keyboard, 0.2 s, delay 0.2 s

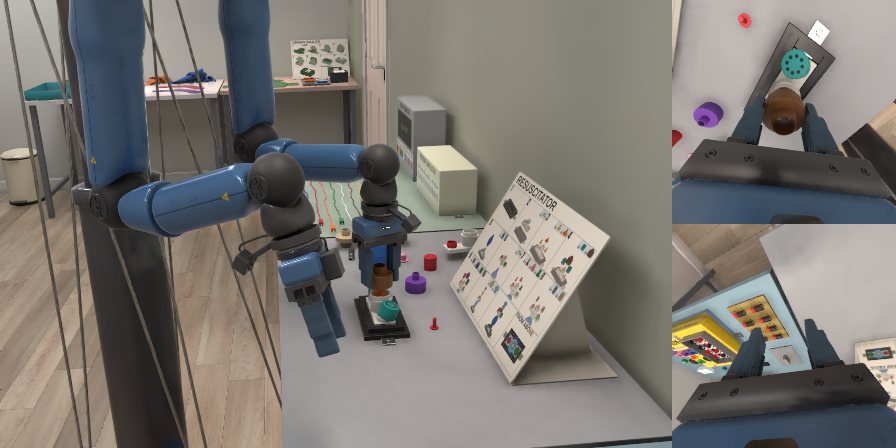R -20 445 815, 29 94 -19, 14 15 98, 52. L 70 531 1211, 0 100 0, -89 0 -45, 48. Base. Camera 623, -1 33 94, 100 3 0

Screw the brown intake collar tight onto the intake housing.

L> x10
